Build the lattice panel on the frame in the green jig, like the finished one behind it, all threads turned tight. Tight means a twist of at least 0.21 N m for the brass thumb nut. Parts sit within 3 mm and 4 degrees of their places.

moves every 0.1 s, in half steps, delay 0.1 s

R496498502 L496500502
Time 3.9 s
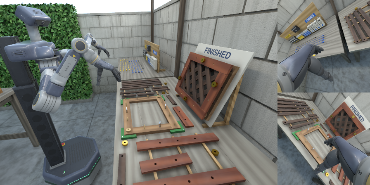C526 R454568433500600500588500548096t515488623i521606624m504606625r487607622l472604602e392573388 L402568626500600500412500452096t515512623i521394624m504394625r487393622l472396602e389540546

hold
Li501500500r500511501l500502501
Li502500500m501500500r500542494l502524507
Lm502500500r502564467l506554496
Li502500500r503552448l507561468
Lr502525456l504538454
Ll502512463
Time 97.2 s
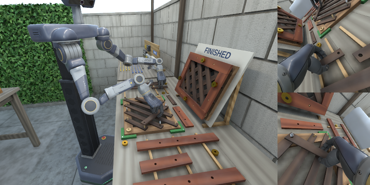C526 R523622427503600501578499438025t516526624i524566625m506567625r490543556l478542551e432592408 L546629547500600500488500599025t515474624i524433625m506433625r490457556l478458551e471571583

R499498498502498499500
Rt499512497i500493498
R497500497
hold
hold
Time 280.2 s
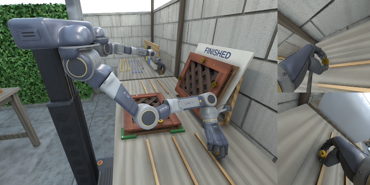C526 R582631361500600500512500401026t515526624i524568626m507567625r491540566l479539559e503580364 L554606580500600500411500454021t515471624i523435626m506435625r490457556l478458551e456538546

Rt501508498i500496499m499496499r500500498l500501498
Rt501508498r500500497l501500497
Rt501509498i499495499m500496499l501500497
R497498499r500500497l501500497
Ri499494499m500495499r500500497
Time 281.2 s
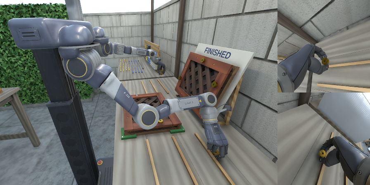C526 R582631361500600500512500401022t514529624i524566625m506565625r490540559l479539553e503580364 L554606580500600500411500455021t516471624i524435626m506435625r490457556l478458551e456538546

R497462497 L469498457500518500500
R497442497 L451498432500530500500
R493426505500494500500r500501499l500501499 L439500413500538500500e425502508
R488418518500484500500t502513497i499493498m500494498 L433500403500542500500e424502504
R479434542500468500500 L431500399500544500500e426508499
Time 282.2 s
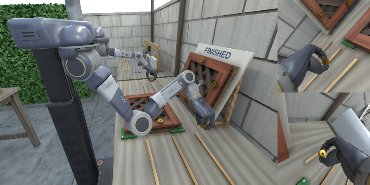C526 R572608384501600500566499425021t515529624i524566625m506564625r490542556l478542551e496586361 L523607536501600500402501521021t516471624i524435626m506435625r490457556l478458551e423540546

R457500599501424502500t501511497 L431502399501546502500e460506489
R456500597503426501500 L431502399498544501500e464508487
R454500598502426499500i499494499 L431502399498544501500e473508488
R455498599500424500500t501512497i499493499 L430502397498546501500e476504490
R457498599500424500500 L435502404498544501500
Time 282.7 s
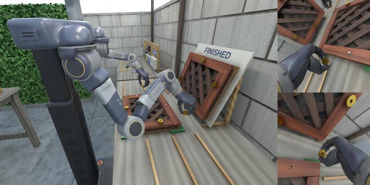C526 R560608412501600500599499488021t515529624i524566625m506564625r490543556l478542551e488591361 L505608508501600501420500560021t516471624i524435626m506435625r490457556l478458551e412542542

R457498599503426501500 L443504416499538503500
R457500599503426501500 L456510436501528502500
R456500597502426499500t501510498i499495499m500496499 L473518462500516500500e505498502
R458500592500430500500t501509498 L488518481498508501500e512488508
R465500582500438500500t500508498m500497499 L495510493e515484509
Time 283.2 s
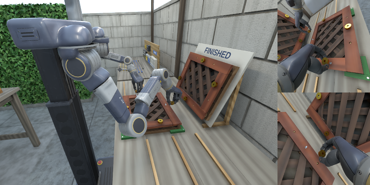C526 R548608440500600500582500557022t515529624i524566626m506564625r490543556l478542551e490590362 L493611491500600500439500580021t516471624i524435626m506435625r490457556l478458551e409543541

R475508558503454501500t500507499i499496499 Le509486507
R485518530503474501500t500506499m500497499
R494518511502490499500t501505499i499497499m500498499r500500501l501499501 L498498496
R497510503500496500500t501504499r500499502l501499502
R497504499i500498499m500499499r500499503l501499503
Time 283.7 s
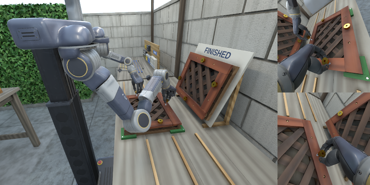C526 R543612452500600500562500579022t515528625i523566626m506565625r490543557l478542552e494587365 L493612491500600500440500580021t516471624i524435626m506435625r490457556l478458551e411540543

R499500498t500504499r500499503l500499502
Rt500507498i500497499m500498499
Rt500510497i499495499m500496499r500500499l500500499
Rt501513496i499493498m500494498r500501498
Rt501513496i499492498r500501497l501501498
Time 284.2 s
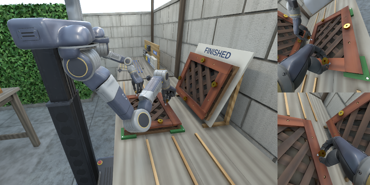C526 R543612452500600500561500579022t514529624i524566625m506565625r490542559l478541553e495587365 L493612491500600500440500580021t516471624i524435626m506435625r490457556l478458551e411540543

Rm500493498l500501498
Rr500501498
Rt502513497 L499500498
hold
hold
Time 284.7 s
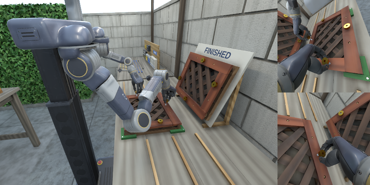C526 R543612452500600500561500579021t515529624i524566625m507564625r490543556l478542551e495587365 L493612491500600500440500580021t516471624i524435626m506435625r490457556l478458551e411540543

hold
R497506499502500499500t501511497i499494498m500495498 L496506500
R497514499t501510497m500496498 L497514503
R497518497t501509498i499495499 L499518503
R497518497 L497518499502500499500
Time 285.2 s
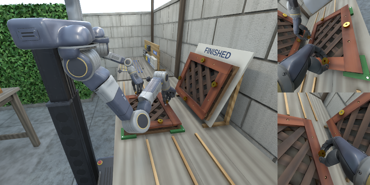C526 R543614452500600500561499579021t515528624i524566625m507564625r490543556l478542551e494588365 L493615492500600500440500580021t516471624i524435626m506435625r490457556l478458551e411541542

R499510498t501513497i499494499m500495499 L497510497t501487497i498511497m500504499
Ri499493498m500495498
R499500498t501512497 L497506499
Rt501510497i499494498
Rt501508498m499496499
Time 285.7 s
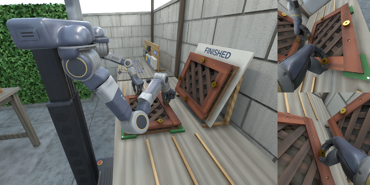C526 R543617452500600500561499579021t515529624i524566625m507564625r490543556l478542551e492589365 L493616491500600500440500580021t515472624i523435625m506435625r490457556l478458551e411542542

R499500498 L496500500
R499500498500506500500t501510498 L496494500
R499500498500534500500t500511497i498493498 L497496497500500500500
R498500496500564500500e490506524 Li499509497m500503499
R498500496500578500500i499494499 L497500497t503489497m500502499
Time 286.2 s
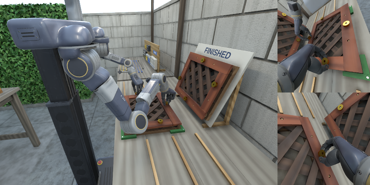C526 R543617452500600500575500567021t515529624i524566625m506563625r490543556l478542551e491590366 L492615491500600500440500580021t515472624i523435626m506435625r490457556l478458551e411542542

R499500498500580500500 L499502498i499508498
R499500498500580500500 L501502497t503490497
R499500498500580500500 L502500495t502489497
R499500498500580500500t502510498i499495499 L501498497i499509497
R499498498500574500500t502509498i499496499m501498499 L500498500t502487497i498510497m500503499
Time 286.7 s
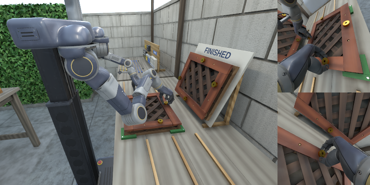C526 R543617452500600500600500497021t514528624i524565625m506563625r490543556l478542551e491589379 L493616491500600500440500580022t516472624i524435626m506435625r490457556l478458551e411543542

R499498498500546500500t503509498 L498498501t502486496
Rt503508498i499497499 L496498500m500504499
Rm500499499 L495498498i499510497
hold
Rt503510498m500498499 L496500495
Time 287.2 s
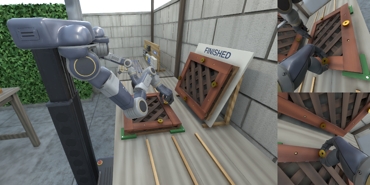C526 R542617452500600500595500469022t514528624i524565625m507564624r490543556l478542551e493586387 L492616492500600500440500580021t516472624i523435626m506435625r490457556l478458551e410542542

R499498498t503512497i499495499m500497499
Rt503514497i499494499m500496499 L499498494
hold
Rt503513497 L501498497
Rt503511497i499495498m499497499 L501498497
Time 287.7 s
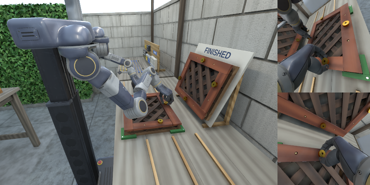C526 R542617452500600500595500470021t514528624i524565626m507563625r490543556l478542551e493586387 L492616491500600500440500580021t515472624i524435625m506436625r490457556l478458551e411543542

Rt503509498i499496499m500498500 L501500497
Rt503507498i499497499m500499500 L497502499
Rr500500501l501500501 L497502499
Rt503506498i500497499r500499502l501499501 L497502499
Rt503507498
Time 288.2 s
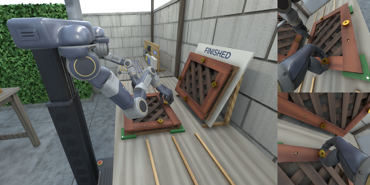C526 R542617452500600500595500470022t515527624i523565625m507564625r490543557l478542552e493586387 L492617491500600500440500580021t515472624i524435625m506436625r490457556l478458551e411543542

Rt503511498i500496499m500498499
Rt503514497i499495499m500496499r500501499
Rt503516496i499494498m500496498l500501499
Rt503514496r500501498
Rt503512497i499495499m499497499 L499500498
